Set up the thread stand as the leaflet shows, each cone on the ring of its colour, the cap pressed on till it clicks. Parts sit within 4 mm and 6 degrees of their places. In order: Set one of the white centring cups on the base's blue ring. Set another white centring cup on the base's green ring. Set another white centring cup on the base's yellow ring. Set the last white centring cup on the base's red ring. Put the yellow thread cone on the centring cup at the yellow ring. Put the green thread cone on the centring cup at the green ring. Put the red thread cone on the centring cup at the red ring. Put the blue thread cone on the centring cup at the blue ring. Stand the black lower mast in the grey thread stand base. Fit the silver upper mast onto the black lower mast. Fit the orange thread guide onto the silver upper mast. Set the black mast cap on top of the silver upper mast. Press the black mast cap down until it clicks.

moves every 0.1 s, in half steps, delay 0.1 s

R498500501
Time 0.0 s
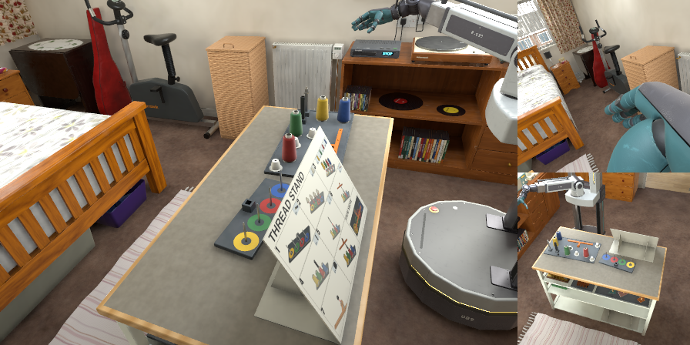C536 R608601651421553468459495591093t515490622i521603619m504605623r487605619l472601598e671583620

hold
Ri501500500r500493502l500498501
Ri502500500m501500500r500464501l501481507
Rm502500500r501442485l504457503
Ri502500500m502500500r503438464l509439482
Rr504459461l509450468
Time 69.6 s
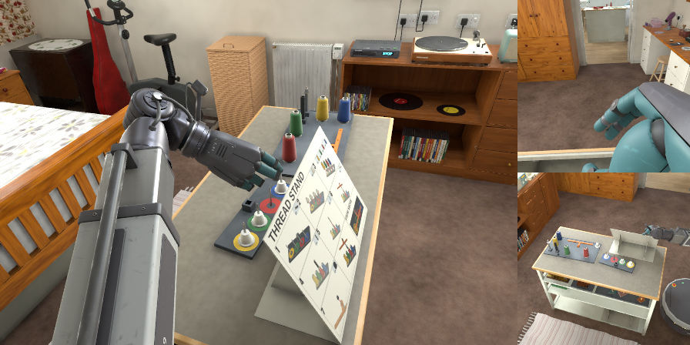C536 R496593379544576548577496436037t515522621i524574623m506574623r492531578l482532570e453566348

B496428538
B496430537
B496432536
B497435535
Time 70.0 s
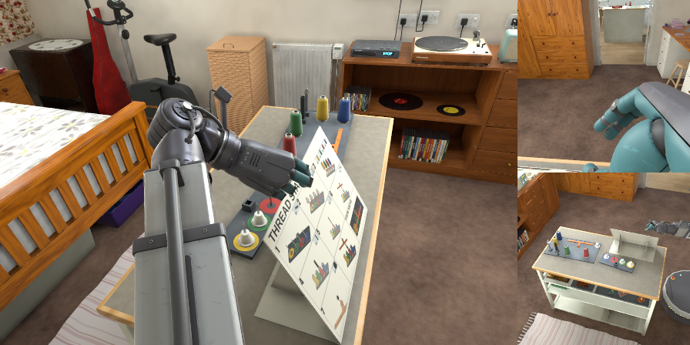C536 R509593372538576553583496445037t515522621i524574623m506574623r492531578l482532570e468566337

B497438533
B497442531
B496447528
B497452525
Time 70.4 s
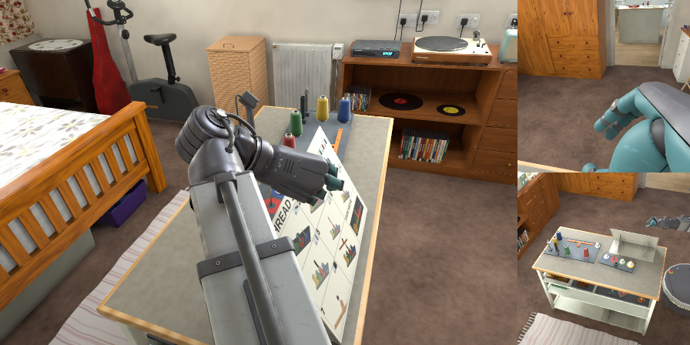C536 R520593368532576556589496454037t515522621i524574623m506574623r492531578l482532570e486566328

B497457523
B497463520
B498470516
B499476513
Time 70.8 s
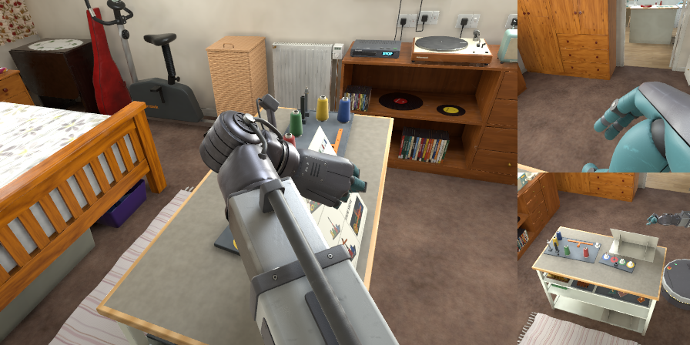C536 R528593366528576558592496460037t515522621i524574623m506574623r492531578l482532570e496566324

B499483509
B499490505
B499496502
B501497502
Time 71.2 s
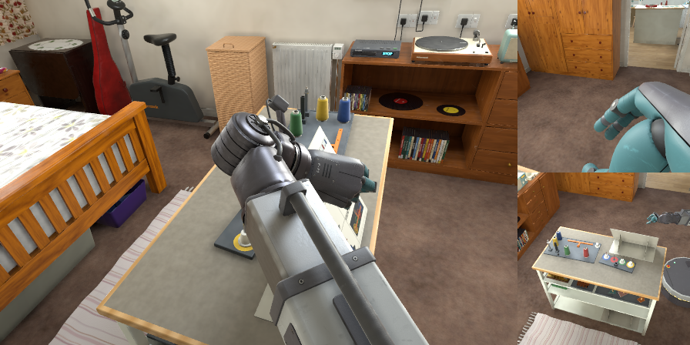C536 R530593366527576559592496462037t515522621i524574623m506574623r492531578l482532570e499566323

B502495503
B504492504
B505489506
B507485508
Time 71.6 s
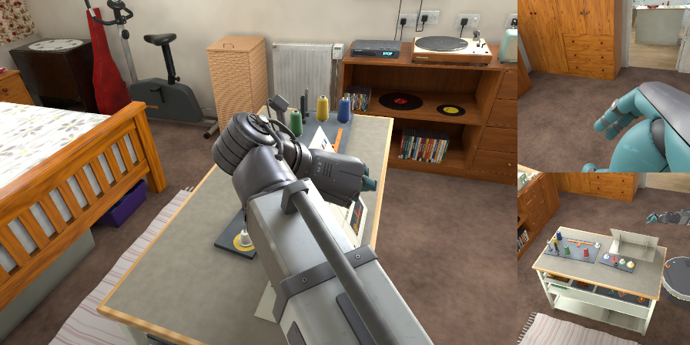C536 R530593367527576559593496463037t515522621i524574623m506574623r492531578l482532570e500566323

B509482510
B511479511
B512476513
B513473515
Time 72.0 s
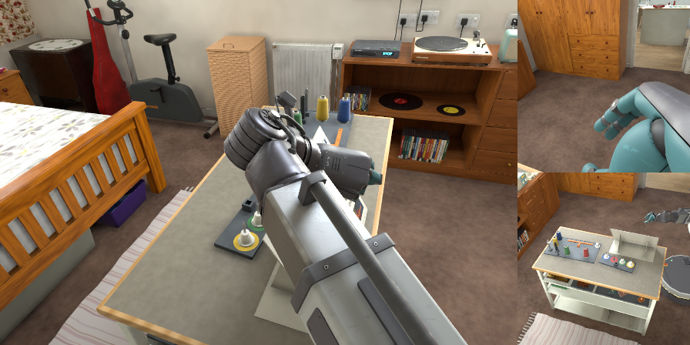C536 R533593371525576560594496466037t515522621i524574623m506574623r492531578l482532570e504566326

B514470516
B516467518
B518464520
B519461521
